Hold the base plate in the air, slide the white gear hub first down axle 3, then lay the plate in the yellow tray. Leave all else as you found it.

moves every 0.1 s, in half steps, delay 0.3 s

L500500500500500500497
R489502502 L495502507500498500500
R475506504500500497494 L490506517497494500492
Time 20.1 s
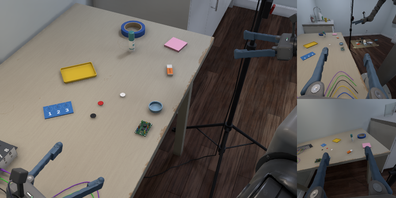C545 R578666480412524540543506590124e683582444 L460671361558521579578514439124e478659247

R450514509498502496500 L483512534496488499500
R428520512499504494495 L477518550494484498492
R405526516497504493500 L468522566491478499500
R388530519499504492495 L462526578490474497492
R383530520497504490500 L456528586487470498500
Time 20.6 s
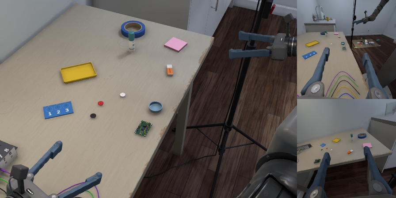C545 R573667481412525540543506590114e683585445 L459672364555522581580513442111e478660248

R384530518497506490500 L456530589487470498500
R384528518496506492495 L456530589487468498493
R381530516496504492500e432662520 L455532591487468498500
R375532517497504490495 L451532593487466498492
R371532516496504488500 L450534595487466498500e493522569
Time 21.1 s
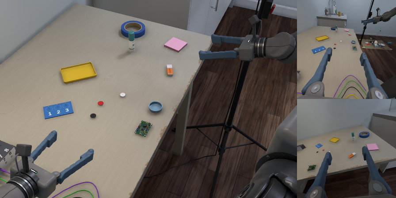C545 R549674486415531543547505588104e680612452 L450678382539528587590507457095e476665258

R371534516496504488495 L450532595487466498492
R372534518495504489500 L452534596487466498500
R373534520497504490496 L450532595486466500492
R373532520497504490500 L451532593486466500500
R373532520498504489495 L451532593486466500492
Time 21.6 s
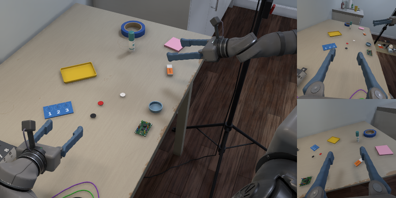C545 R523680490419538545550504586093e661642458 L440685402519537591598502479077e474670272

R375532521498506489500 L451532593487466498500e499508595
R375534521498506489495 L450534595487466498492
R375534521498506489500 L451534593487466498500
R375534521498506489495 L454532590486466500492
R376532523497506490500 L459530579486464500500
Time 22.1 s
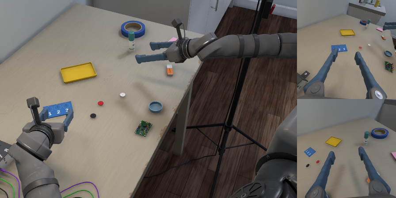C545 R495688495423544546553503585080e631654461 L430692423498546589600499502056e472671290

R378536524497506490496 L465528571486468500497
R383540527499506492500 L467532565490476500500
R393548530499504492500 L472536561493484500500
R411554532 L476542554
R435550533 L483540542
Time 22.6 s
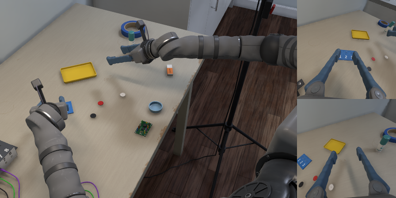C545 R468695500428551547556502583070e600655458 L422699441479554581597499525042e474670312

R458542529 L486536530
R475528522 L493526517
L497514510
hold
R500502503
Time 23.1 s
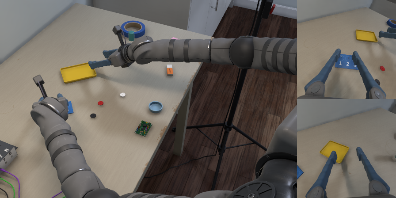C545 R451705506430553547557501582070e574651448 L417707451475556579595500530042e476666327

L500500500
hold
hold
R498512503502502501500
R495524504
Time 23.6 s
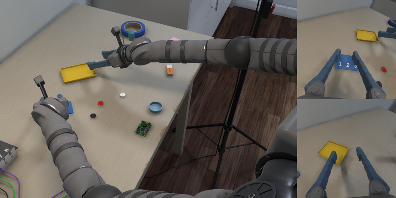C545 R450707507430553548557500582070e571650446 L417708451475556579595500530042e477666329

R495532504
R497528505
R498522503
R500516500
R502510497
R507504493
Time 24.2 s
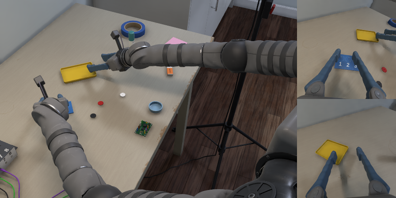C545 R450711508430553549558500582070e567650442 L417708451475556579595500530042e477666329

R512502486
R518502481
R525502471
R533500464
R538500456
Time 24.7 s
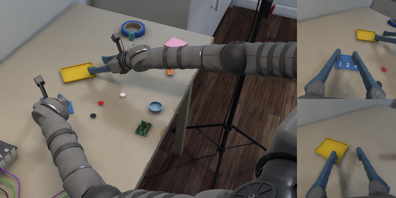C545 R450713507431553549558500582070e567652442 L417708451475556579595500530042e477666329

R543500452
R545500451
R543500452
R537500458
R529500466e539524501
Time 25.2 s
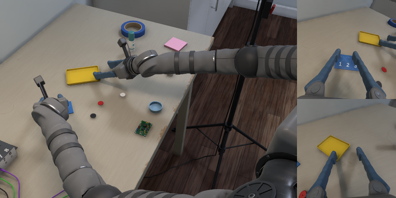C545 R457713499431553549558500582070e581659447 L417708451475556579595500530042e477666329

R517500480
hold
hold
hold
L498508503
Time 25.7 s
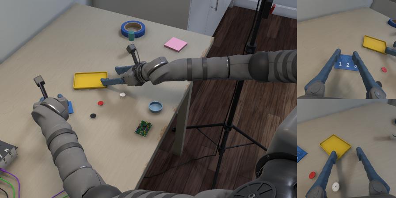C545 R465713490431553549558500582070e592665448 L417708451475556579595500530042e477666329

R500500500 L497516505
L498522506
L499522502500498500500
L500522500
L498522499
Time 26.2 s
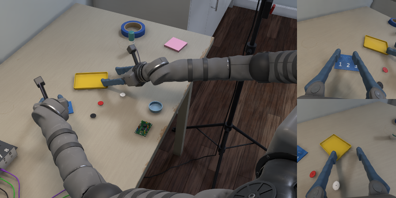C545 R465713490431553549558500582070e592665448 L417710452475556579595500530042e478666330

L500516500
hold
hold
L500500500500500500494
hold
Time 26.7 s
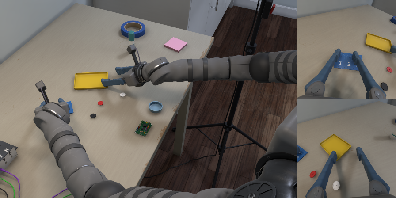C545 R465713490431553549558500582070e592665448 L417714452474556579595500531042e479666332

hold
hold
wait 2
L500500500500500500492
hold
hold
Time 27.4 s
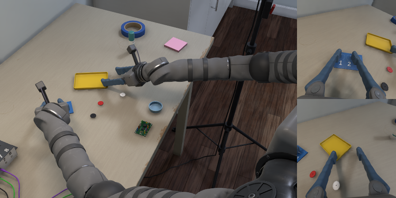C545 R465713490431553549558500582070e592665448 L417714452474556579595500531036e479666332

L500498500
L500496500
L500492500
L500488500
L500486500
L500486500
L500490500
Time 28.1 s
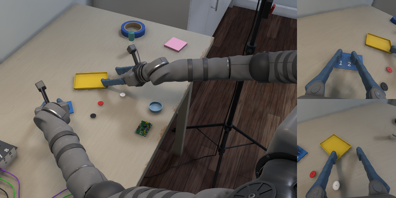C545 R465713490431553549558500582070e592665448 L417713452474556579595500531031e479666331

L500494500
hold
hold
R499484502 L509486504
R499470502 L523472509
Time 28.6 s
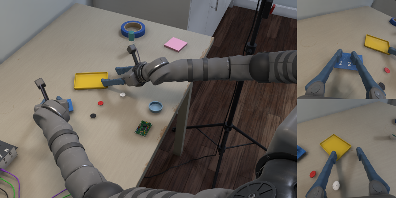C545 R465713490431553549558500582070e592665448 L417711452474556579595500531031e478666331

R512456501500494500500 L545458520500502500500
R531454495500488497503 L565454529500504500500e513514499
R565462487500478497500 L589462544500512500500
R592472477498470496504 L607472556500520500500
R613482472498466496500 L617482560502526501500
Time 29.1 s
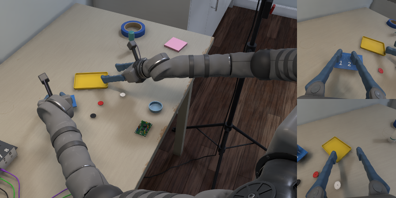C545 R466708490430553548556500583070e593664450 L421706454475556579595500531031e478667330

R620484469496464495500 L621484564502526501500
R621484468496462495500 L623486562501526498500
R618484468496462495503 L623486562501526498500
R607486473498466496500 L623488562501526498500
R592488477497470498500 L623488562500526500500
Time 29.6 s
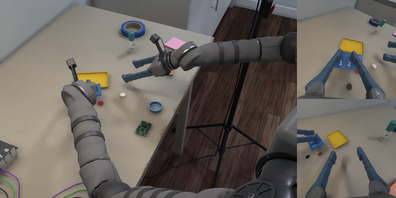C545 R484703486423555534540499592074e617655461 L442701464485556582598500518031e482668333

R569490482497478498500 L621488561500526500500e536490550
R548492487497484498500 L619488560500524500500
R529496491 L611488551501522498500
L599490540501520498500
L589496524
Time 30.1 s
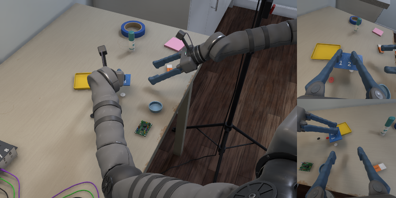C545 R507699480419557514517499599077e639640466 L472698479502555583600500497031e488667342

R500500500500498500500 L581498511
L568502501500502500500
L551502497
L530502496
hold
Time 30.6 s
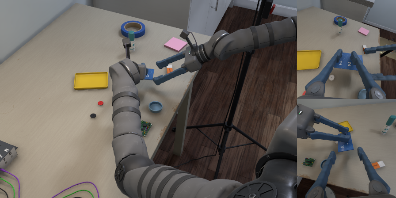C545 R509699479419558511514500599077e642636467 L492697486511555583599500487031e494666349

hold
hold
R498500499500500500488
R497500498
R494502498
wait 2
